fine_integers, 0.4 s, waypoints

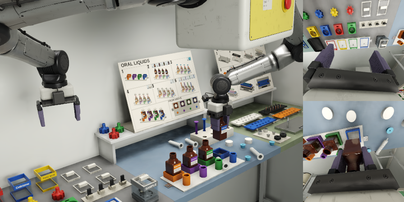R 246 -358 992, 0 1 -100, -22 -98 -1, 42. L 472 230 1158, 0 0 -100, -47 -88 0, 94. Base. Camera -389 795 1486, 63 -73 -28, -77 -64 -5
24619,-35777,99161,-31175,3412,-12,4183,47196,22983,115829,-30473,7628,-69,9400,0,0,0

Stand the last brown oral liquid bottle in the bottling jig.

24559,-35770,94481,-31189,3419,-31,3200,47233,23073,115837,-30459,7626,-68,9400,8,36,1
